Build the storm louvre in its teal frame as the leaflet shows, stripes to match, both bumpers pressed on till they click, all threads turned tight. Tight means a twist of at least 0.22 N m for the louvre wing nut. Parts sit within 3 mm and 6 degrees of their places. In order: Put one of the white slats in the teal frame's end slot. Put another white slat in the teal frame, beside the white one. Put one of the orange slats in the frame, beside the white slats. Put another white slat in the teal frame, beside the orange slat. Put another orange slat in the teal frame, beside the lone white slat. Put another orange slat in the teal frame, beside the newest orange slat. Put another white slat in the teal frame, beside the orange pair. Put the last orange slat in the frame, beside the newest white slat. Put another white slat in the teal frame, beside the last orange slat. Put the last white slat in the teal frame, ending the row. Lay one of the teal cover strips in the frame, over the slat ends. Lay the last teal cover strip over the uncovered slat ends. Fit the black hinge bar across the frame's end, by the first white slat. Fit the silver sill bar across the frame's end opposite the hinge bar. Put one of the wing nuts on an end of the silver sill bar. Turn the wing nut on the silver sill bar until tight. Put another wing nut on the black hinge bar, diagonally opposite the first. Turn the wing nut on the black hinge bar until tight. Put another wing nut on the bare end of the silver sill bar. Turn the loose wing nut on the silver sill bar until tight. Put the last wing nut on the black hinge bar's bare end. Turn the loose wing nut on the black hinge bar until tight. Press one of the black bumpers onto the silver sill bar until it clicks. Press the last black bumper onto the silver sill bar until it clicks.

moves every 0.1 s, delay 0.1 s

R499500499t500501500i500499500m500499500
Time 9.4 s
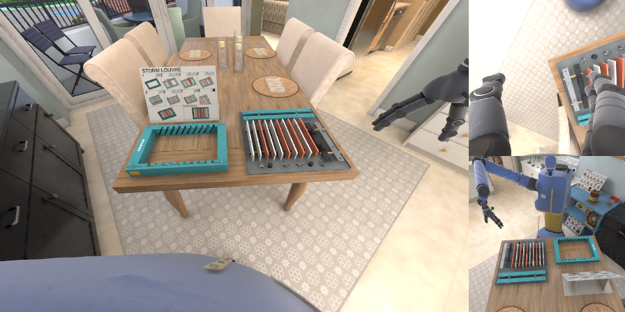C549 R646587348500600500407500536152t500408677i515590678m485590678e671481243

R498498499t500509500i500491500m500491500
R498494499t500512500i500488500m500488500
R498493500t500511499i500489499m500489499
Rt500508499i500490499m500490499
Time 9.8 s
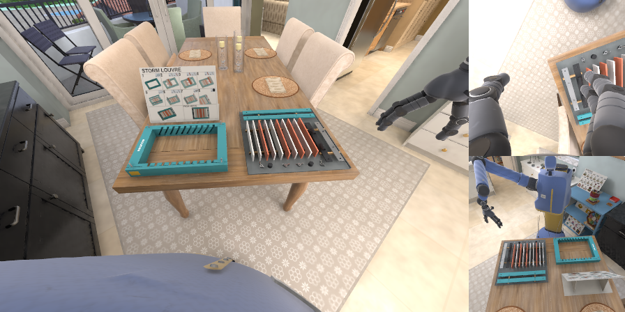C549 R646586348500600500407500536138t500419677i515579679m485579679e671481243

Rt500506500i500489500m500489500
Rt500506500i500488500m500488500
R499500499t500506500i500488500m500488500
Rt500507500i500488500m500488500
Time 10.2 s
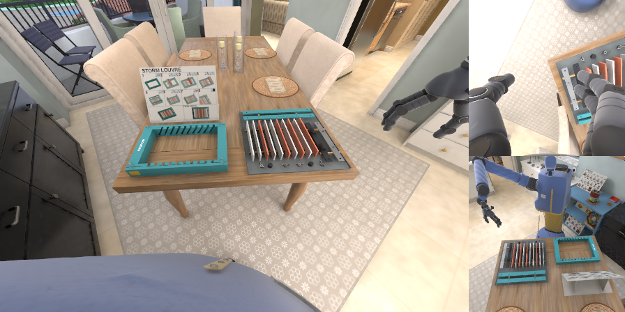C549 R646585348500600500407500536115t500428677i515565678m485565678e671481243

Rt500508500i500488500m500488500
R498500498t500509500i500488500m500488500
Rt500509500i500488500m500488500
R498500499t500509500i500488500m500488500
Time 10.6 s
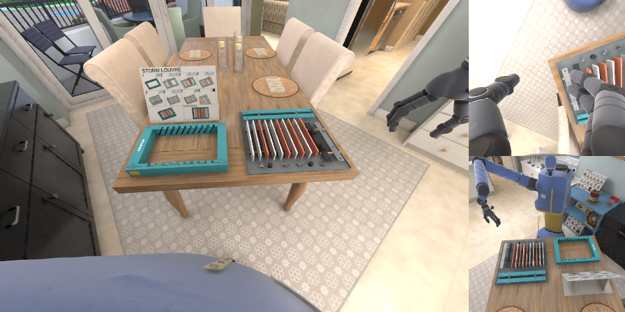C549 R645585348500600500407500536091t500437677i515551678m485551678e671481243

Rt500510500i500488500m500488500
Rt500510500i500488500m500488500
Rt500511500i500488500m500488500
R499499499t500512500i500488500m500488500
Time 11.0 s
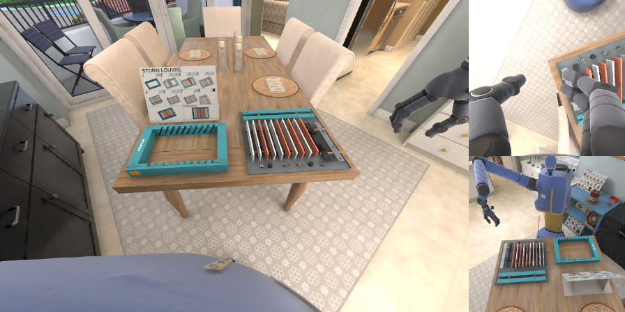C549 R645585348500600500407500536064t500450677i515536678m485536678e671481243

R499496499t500512500i500488500m500488500e500496500
R498493499t500512500i500488500m500488500e500492500
R498489500t500512500i500495500m500495500e500489501
R498486499t500513500i500495500m500495500e501487500
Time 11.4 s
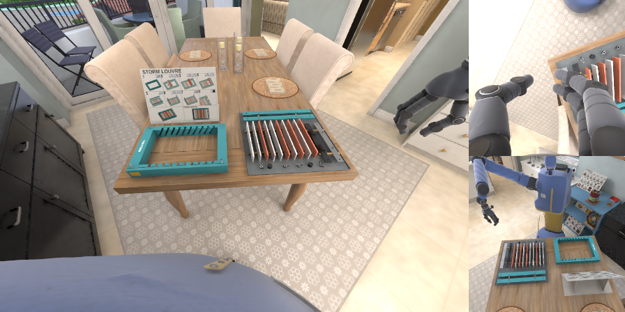C549 R645585348500600500407500536034t500465677i515522678m485522678e671481243

R499482499t500513500i500496500m500496500e501483500
R499480499t500502500i500499500m500499500e501480500
R499477500t500506498i500493498m500493498e500478500
R498474500t500505500i500499500m500499500e499478500
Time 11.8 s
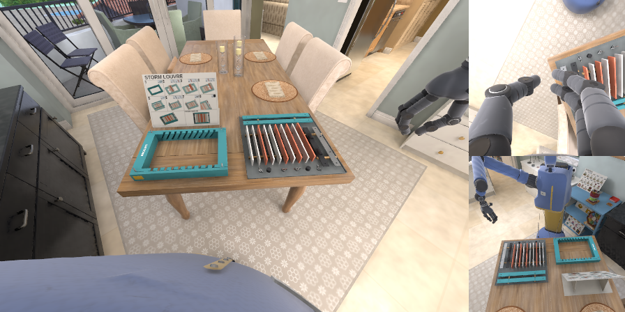C549 R645585348500600500407500536020t500476677i515518678m485518678e671482243

R498474499t500506498i500497499m500497499e499479500
R498478499t500510497i500493498m500493498e500480500
R499480499t500513495i500490496m500490496e501481501
R499479499t500498501i500502501m500502501e501480501
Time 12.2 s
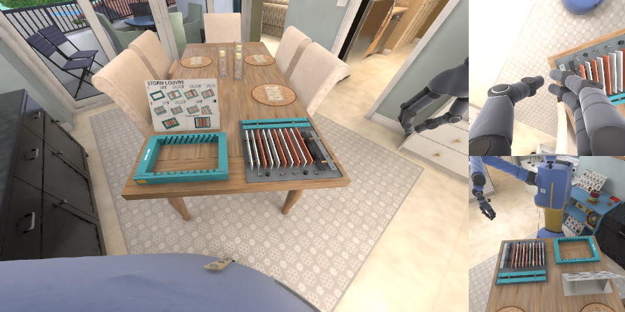C549 R645583348500600500407500536004t500486674i515512676m485512676e670481243

R498479500t500493504i500507503m500507503e500479500
R498480500t500492504e500480500
R498481499e501481500
R499480499e501480500
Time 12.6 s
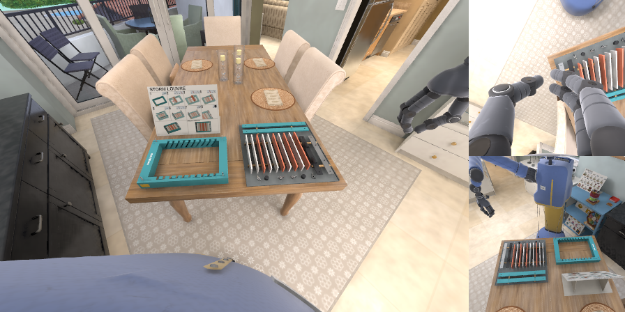C549 R645583348500600500407500536012t500482677i515516678m485516678e670481243

R499478499i500501500m500501500e500479500
R498478499e500480500
R498480499e501481500
R498481499e501481501
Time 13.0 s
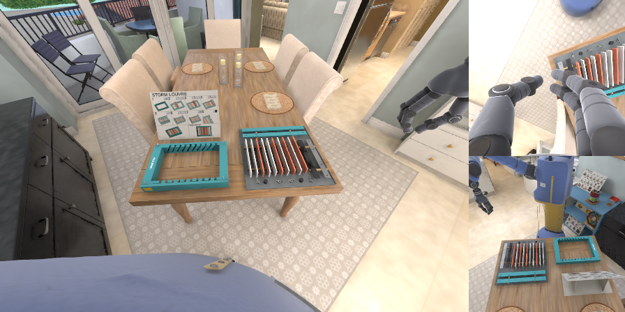C549 R645583348500600500407500536013t500481677i515517678m485517678e670481242

R498479500e500479501
R498479500e500480500
R499480499e501481500
R499480499e501481500
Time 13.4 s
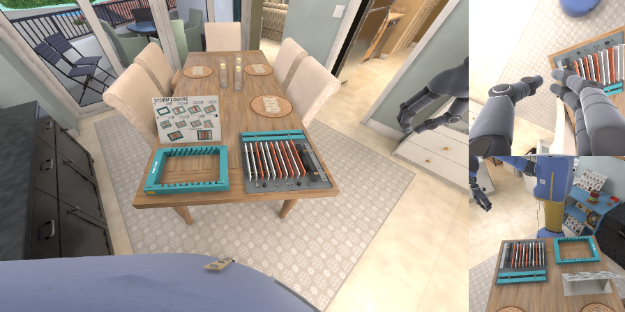C549 R645583348500600500407500536013t500481677i515517678m485517678e670481243

R498479499e501480500
R498478499e500479500
R498479499e500480500
R498480499e500481501
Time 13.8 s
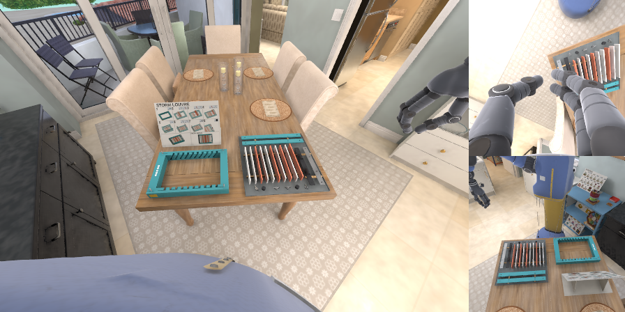C549 R645583348500600500407500536013t500481677i515517678m485517678e670481242

R498481499e501481501
R498480500e501480501
R498479500e501479500
R499478499e501479500
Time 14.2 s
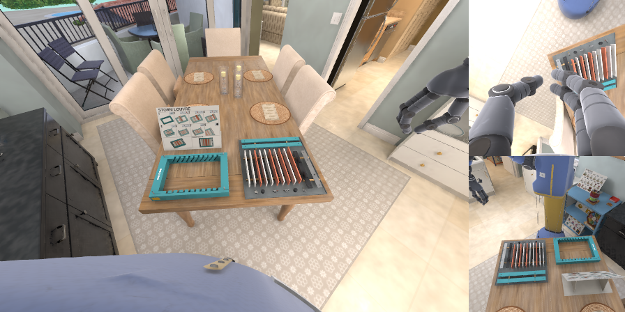C549 R645583348500600500407500536013t500481677i515517678m485517678e670481243

R499477499e501479500
R498477499e500479500
R498479499e500480500
R498480499e500480500
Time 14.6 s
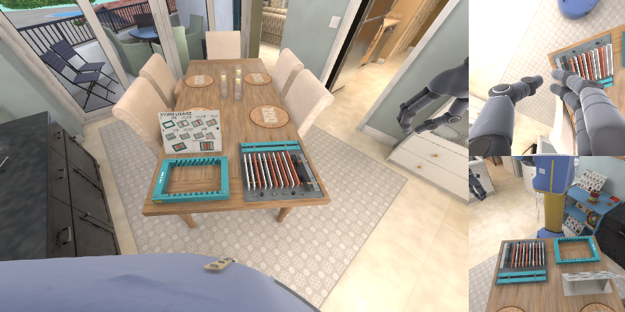C549 R645583348500600500407500536013t500481677i515517678m485517678e670481243

R498480499e501481501
R498479499e501480501
R498478499e500479500
R498480499e500480500
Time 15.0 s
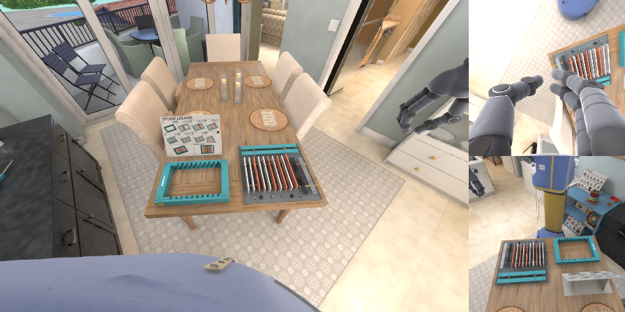C549 R645583348500600500407500536013t500481677i515517678m485517678e670481242

R498482499e501482501
R498485500e502482502
R498488500e502485501
R498492499e501492500
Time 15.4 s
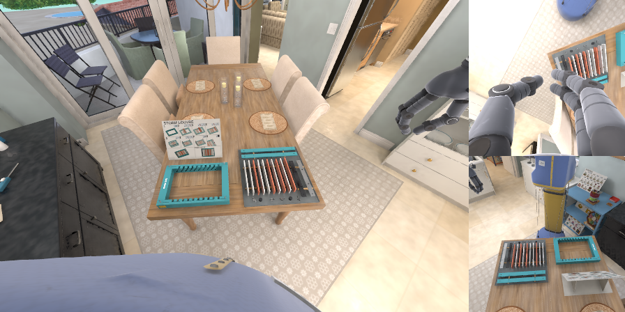C549 R645585348500600500407500536013t500481677i515517678m485517678e670481243

Re501497499
hold
hold
R498499499
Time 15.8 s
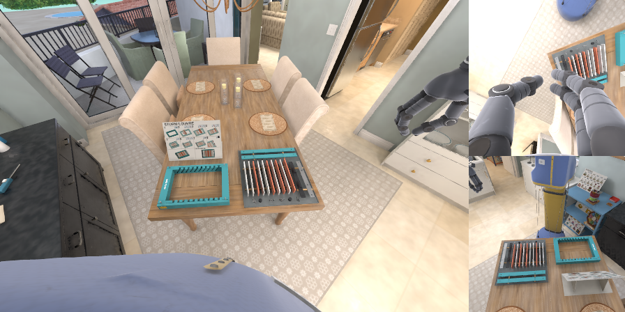C549 R645586348500600500407500536013t500481677i515517678m485517678e670481243

hold
hold
B501503504
B504512515
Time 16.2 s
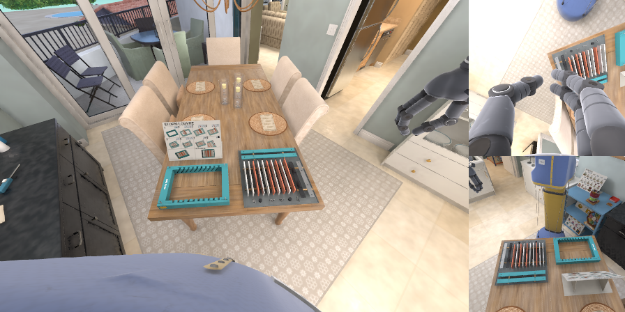C549 R645585348500600500407500536013t500481677i515517678m485517678e670481243

B507525530
B510537544
B512546556
B514554566
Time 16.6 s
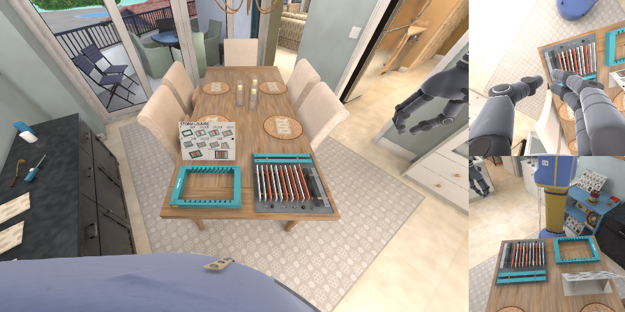C549 R643586350499600500407499536013t500481677i515517678m485517678e670480241

B514558570
B515559571
B514555567
B512549560
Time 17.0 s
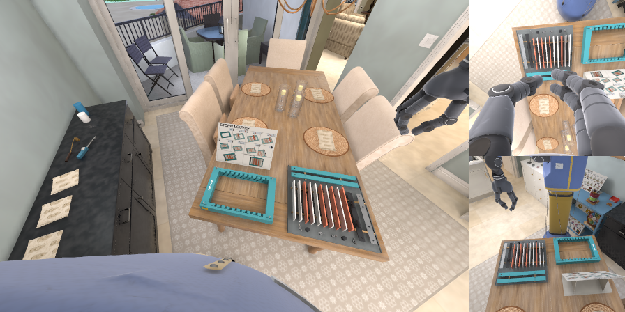C549 R644585347500600499407500536013t500481677i515517678m485517678e673480235

B510539548
B508527534
B505514518
hold
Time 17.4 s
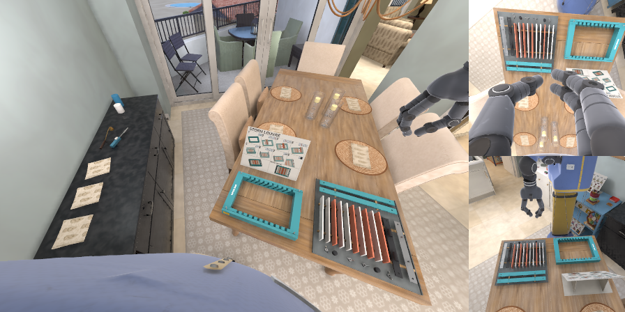C549 R646585346500600499407501536013t500481677i515517678m485517678e674481238

hold
hold
hold
hold
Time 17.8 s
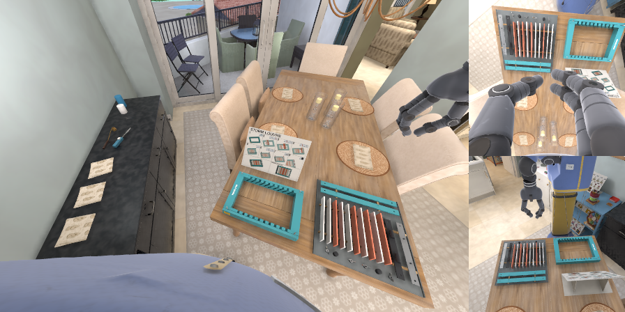C549 R645585347500600500407500536013t500481677i515517678m485517678e670481243

R495500502 B500500500
R499501499
R500503497
R500506497
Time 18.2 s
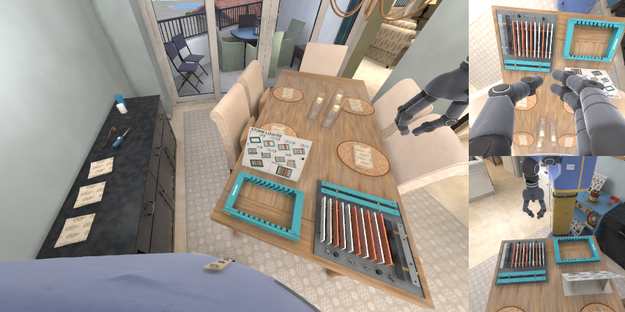C549 R645585347500600499407500536013t500481677i515517678m485517678e671481242

R499508498
R497510500
R495513501499499500500e504510506
R495517501e506513507
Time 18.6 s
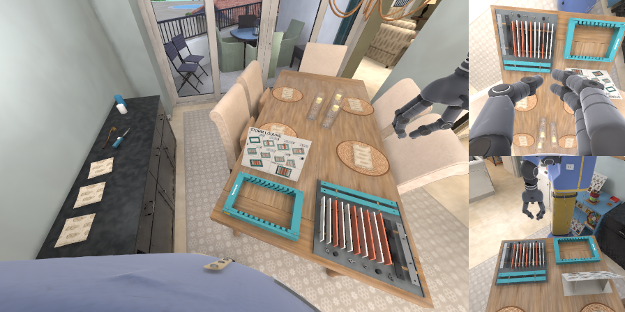C549 R645589348500600499407500536013t500481677i515517678m485517678e671482244

R497519500e507514506
R497520499500499499500e507514505
R496523497e507516506
R495525497500499500500e508519506
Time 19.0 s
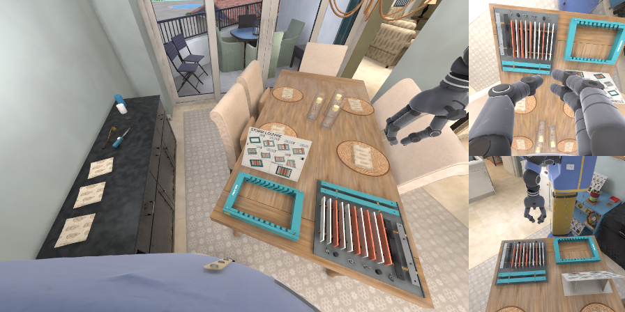C549 R644598348501600498406501534013t500481677i515517678m485517678e674488246

R495527498500499500500e508519506
R495530498e508520506
R494531497500499500500e508522506
R494532496e509524506
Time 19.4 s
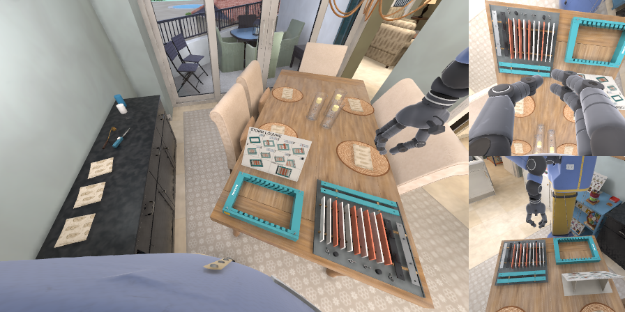C549 R643610347501600498406501533013t500481677i515517678m485517678e677495249

R493533495500499500500e509525506
R492534494500499500500e509526505
R492536493500499500500e509528504
R492535492e509528503
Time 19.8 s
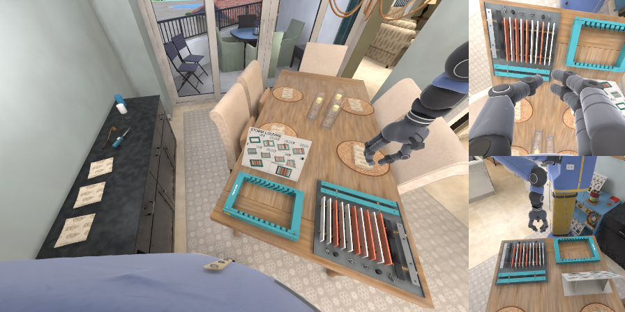C549 R640624345501600497405502532013t500481677i515517678m485517678e680505252

R492536491e510530501
R491537491500499500500e509530502
R491536490e508529501
R490537488e509530498
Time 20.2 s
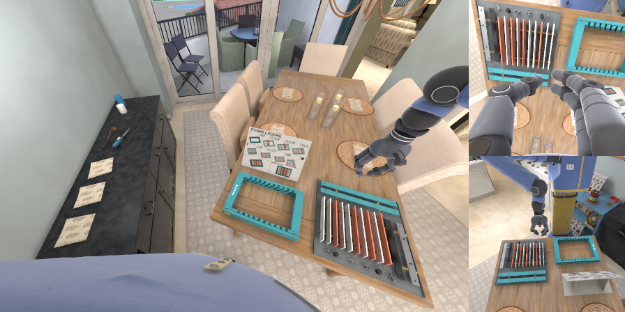C549 R637640341501600496405502531013t500481677i515517678m485517678e683517254

R490536488e509530496
R489536486501500500500e507530497
R489534486e508531494
R490533486e507530494
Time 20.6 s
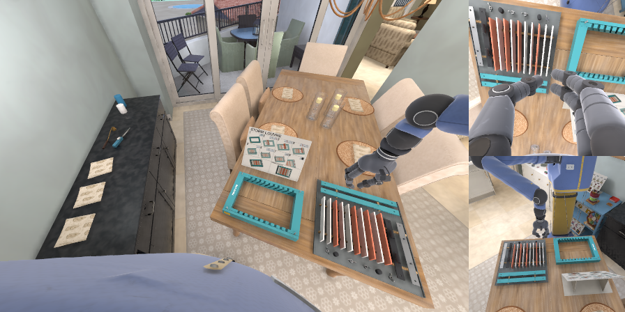C549 R633655336501600497405502531013t500481677i515517678m485517678e686530255

R490533484501501501500e506528492
R490531484e506527490
R489530484e506527490
R489529484501501500500e504527492
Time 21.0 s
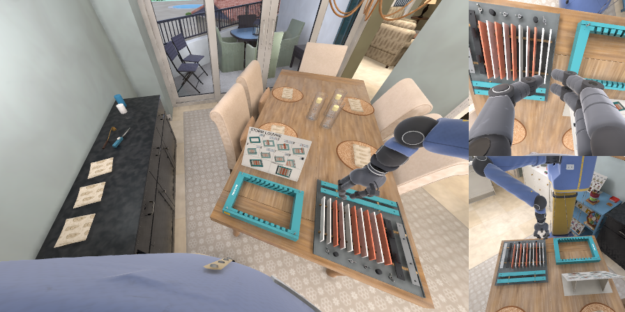C549 R630669330500600497405501532013t500481677i515517678m485517678e688541253

R490527484e504523491
R490526483501501500500e504524489
R491524484e505522487
R491523483501501500500
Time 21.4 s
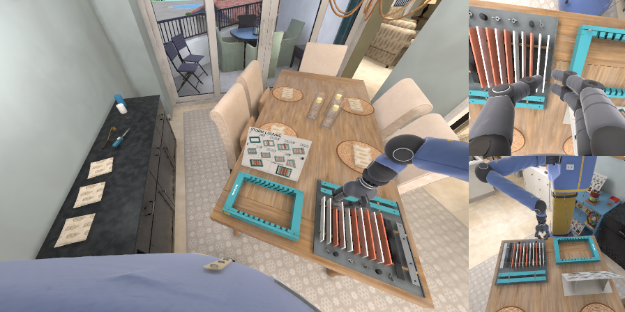C549 R626681323500600498406501533013t500481677i515517678m485517678e690552251

R491521484e504519487
R491518485501501500500e503521486
R492518485e503519486
R492517486501501500500e503514487
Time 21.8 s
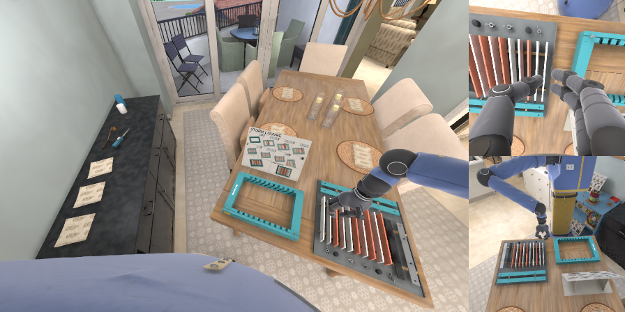C549 R623689317500600499406500534013t500481677i515517678m485517678e691561247

R493516487501502500500e502513488
R494513488e502512488
R495511488500501500500e502511488
R495510490
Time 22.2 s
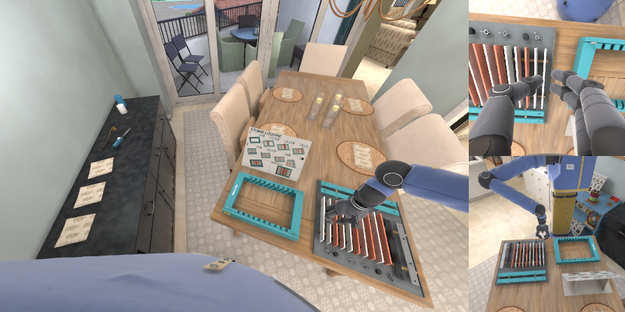C549 R620696312500600500407500536013t500481677i515517678m485517678e691568244

R495509491500501500500
R495507492
R496506493e502506490
R497505495
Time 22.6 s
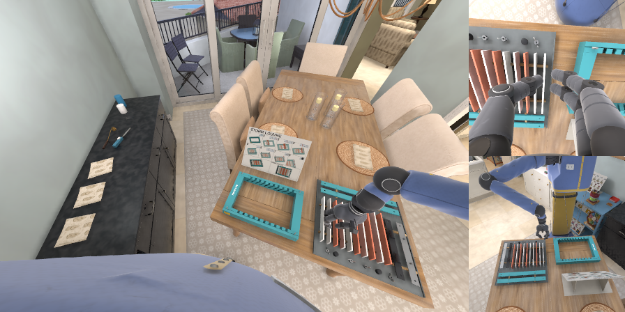C549 R619699308500600499407500537013t500481677i515517678m485517678e691571242

R497503496
R498502498
hold
R499500499
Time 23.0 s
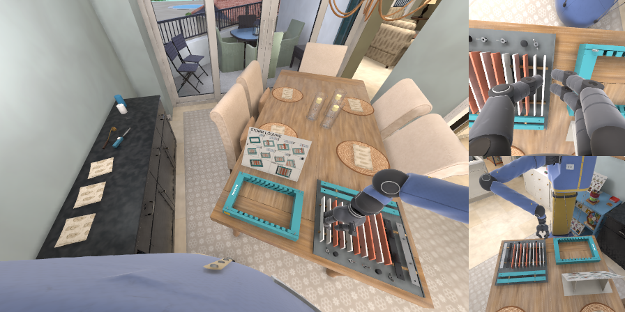C549 R618700307500600499407500537013t500481677i515517678m485517678e691573241

hold
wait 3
R498501500
hold
hold
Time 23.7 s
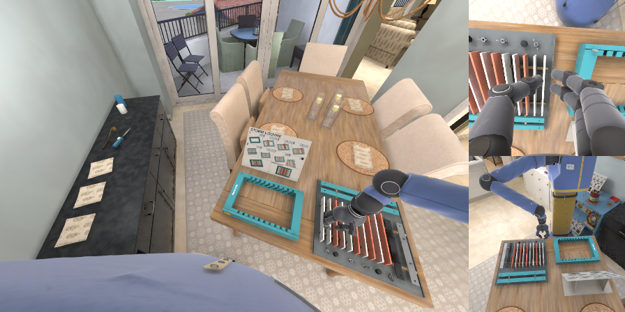C549 R618701307500600499407500537013t500481677i515517678m485517678e691573241

R499500500
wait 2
R501509504501501501500
R505520509
R508530514501500502500
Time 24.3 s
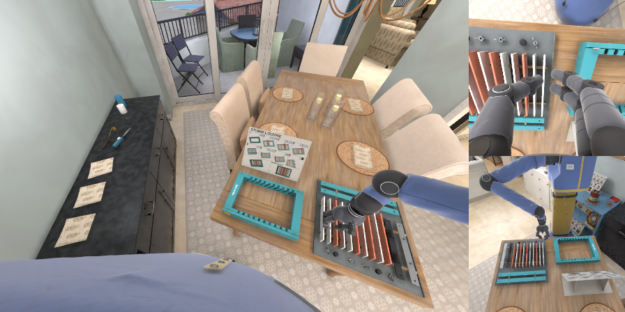C549 R619703308499600500407499538013t500481677i515517678m485517678e691573241

R509536517502500503500
R509539515
R507537510502500501500e497514502
R503529505e498510501
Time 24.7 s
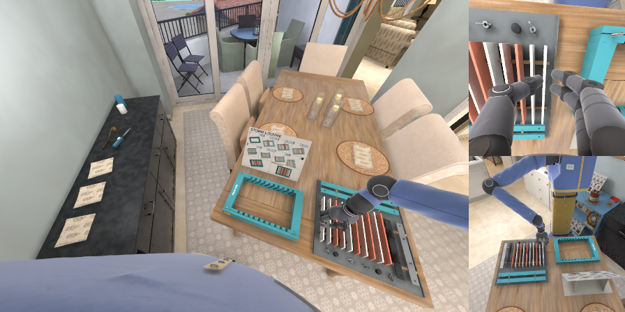C549 R623718315496600501407496538013t500481677i515517678m485517678e690580243

R501521503501500501500e499506500
R499511500e499505498
R499504499e501501496
hold
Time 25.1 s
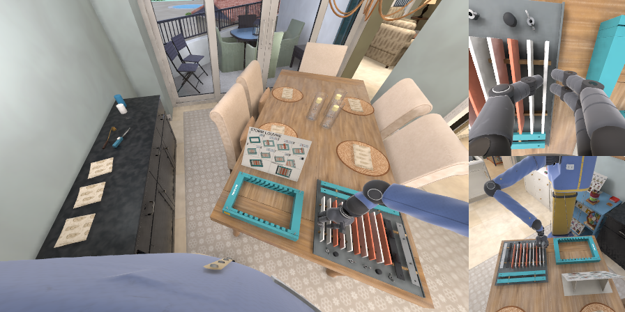C549 R624726316495600501407495538013t500481677i515517678m485517678e688584244

hold
hold
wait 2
R497507499500499499500
R497513499500499498500
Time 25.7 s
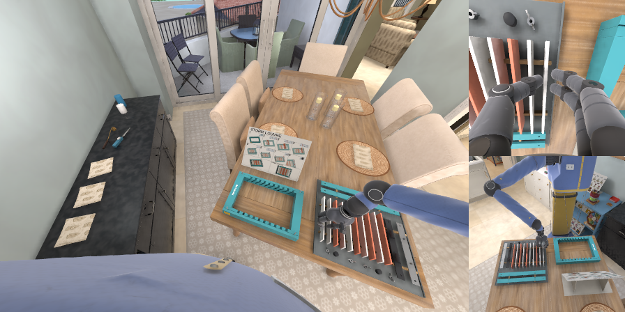C549 R624726316495600502408495538013t500481677i515517678m485517678e689584244

R498514499
R499512499500500499500t500505500i500495500m500495500
R499509499t500506500i500494500m500494500
R498506500t500506500i500494500m500494500
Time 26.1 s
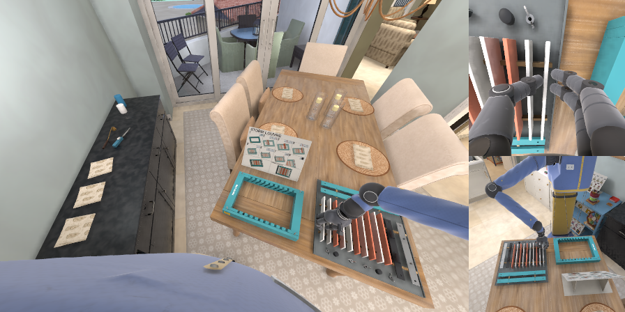C549 R624731316497600501407496537011t500482677i515516678m485516678e687587246

Rt500506500i500494500m500494500
Rt500505498i500496498m500496498
Rt500513493i500490495m500490495
Rt500521489i500485492m500485492
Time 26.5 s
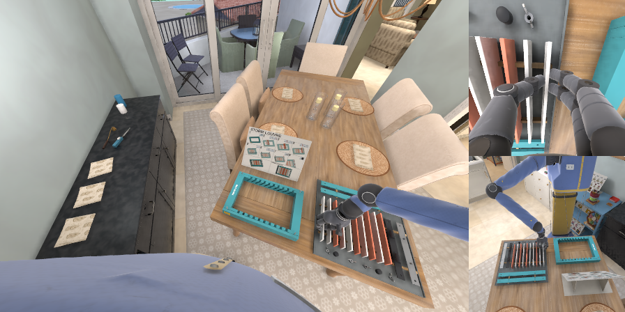C549 R624732316497600502407496537003t500486678i515512679m485512679e687588247

Rt500522488i500483492m500483492
Rt500522489
hold
hold
R499491499
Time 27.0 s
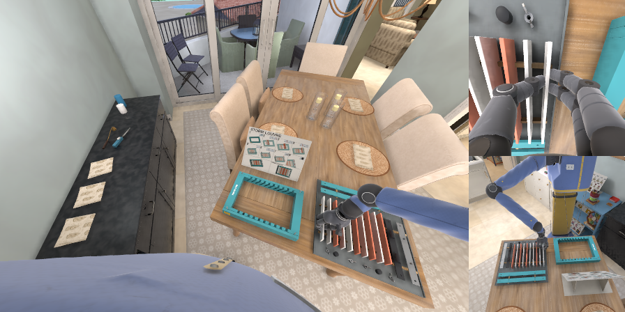C549 R624733316497600502407496537001t500488676i515511678m485511678e687588247

R499481499
R499470499e505482494
R498464499499500500500e506479494
R487463503500500502500e504483497
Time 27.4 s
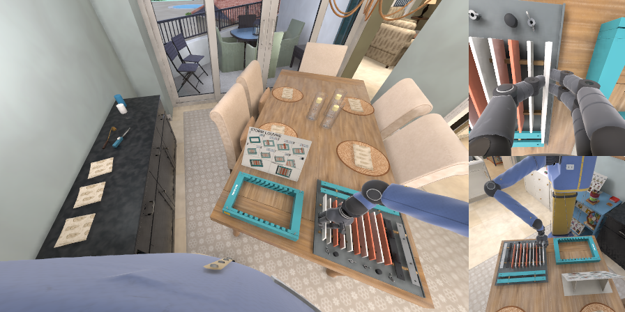C549 R623723316497600502407496537001t500488676i515511678m485511678e688584245

R474468507501500504500e502488502
R461480512502500507500e498497509
R453492515502500508500e495506514
R449499516502500509500e493510517
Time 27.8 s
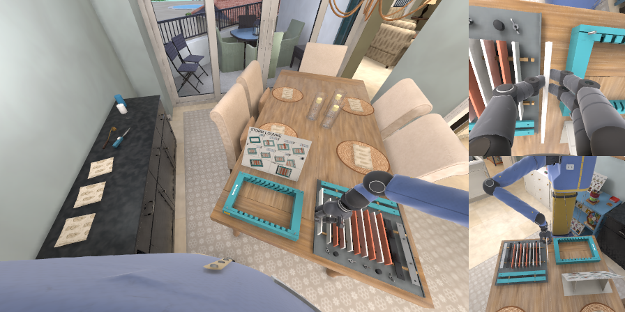C549 R611712320489599504408489537001t500488676i515511678m485511678e689579247

R449499516503500509500e493511515
R450499515504499509500e494511512
R450499515504499510500e493512512
R450499516503500510500e492514513
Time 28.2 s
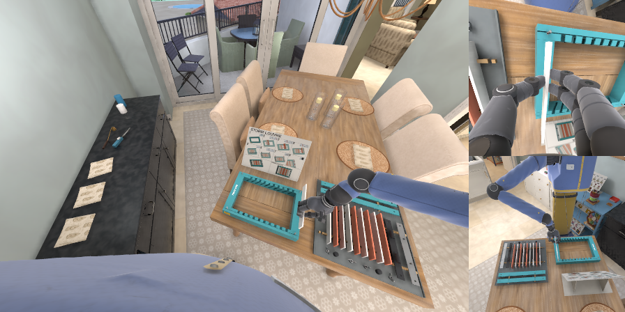C549 R590712327477597508410476535001t500488676i515511678m485511678e685585255

R450499516503500509500e492515513
R450499516504500509500e491515513
R450500516504500510500e491515512
R451500516504500510500e489517512
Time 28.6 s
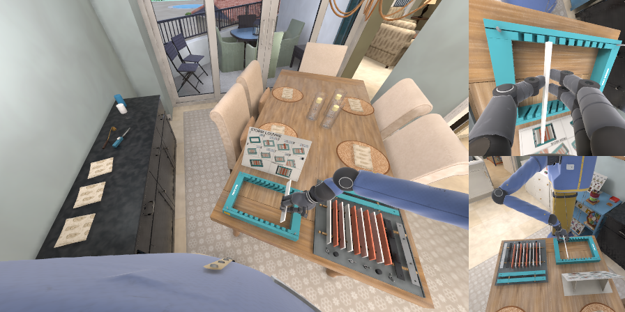C549 R568711334465593511414463534001t500488676i515511678m485511678e681592263

R450499515504500509500e488519512
R449499515504500509500e487519513
R450499516504500510500e486519513
R450500516504500510500e485521512
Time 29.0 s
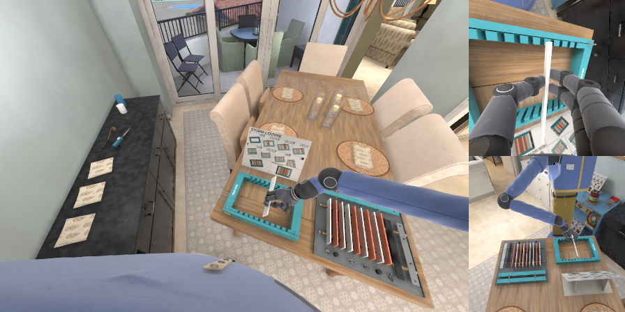C549 R547710341453587515419450532001t500488676i515511678m485511678e674600271

R452502515504500509500e484521512
R457509513503500507500e483522512
R465514512502501505500e483521511
R475516508502501503500e487517507
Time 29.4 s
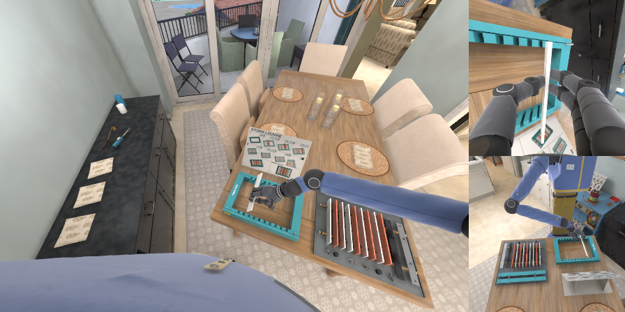C549 R528712347443580518425440530001t500488676i515511678m485511678e667609278

R484514505
R493510502
hold
hold
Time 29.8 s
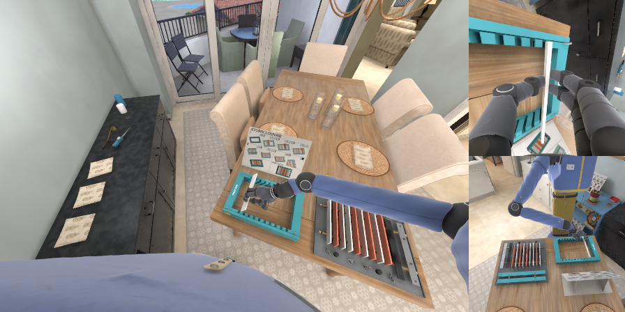C549 R522717349442579520427439529001t500488676i515511678m485511678e662615281

R499500499
hold
hold
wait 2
R496508498501500503500
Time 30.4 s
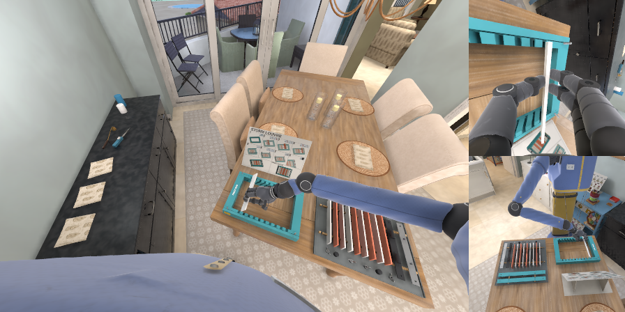C549 R522717349442579520427439529001t500488676i515511678m485511678e662615281

R494514497502500506500
R495513498
R496508500501500502500
R495508501500500501500
